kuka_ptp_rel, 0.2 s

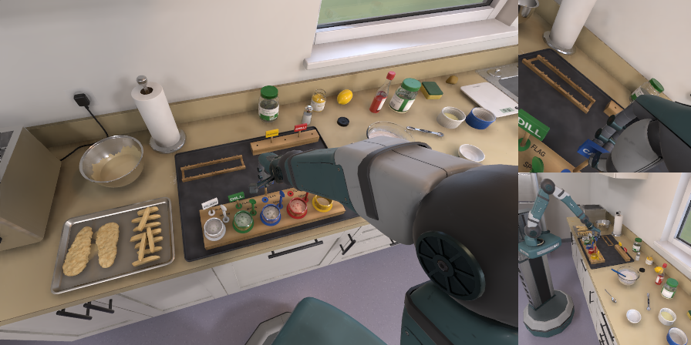R joints -59 21 119 2 7, 316 463 129, -5 5 -100, 59 81 1, 2, tips 15 36 124, 24 52 125, 6 55 125. Torso joints 707. Base. Head 40 55. Camera -5 219 738, 44 37 -82, 64 -77 0

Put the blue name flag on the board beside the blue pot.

PTP_REL {A1 -0.07, A2 0.08, A3 0.87, A4 -1.00, A5 0.06}
GRIP(0.0)
